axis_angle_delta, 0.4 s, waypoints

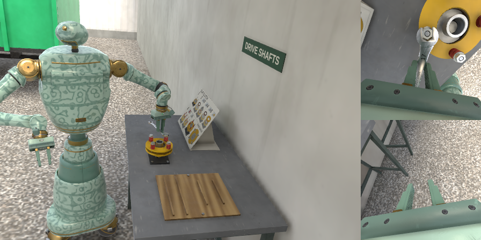R 456 -219 76, 71 4 -70, 5 -100 0, 33. L 364 409 131, 2 0 -100, 10 -100 1, 18. Base. Camera 1786 -248 890, -80 44 -40, 44 89 10

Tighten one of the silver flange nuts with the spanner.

right position: 0.0 0.0 0.0
left position: -0.1 1.9 0.1; rotation: 0.02 0.02 -1.00 15.7; gripper: 0.0
base: 0.0 0.0 0.0
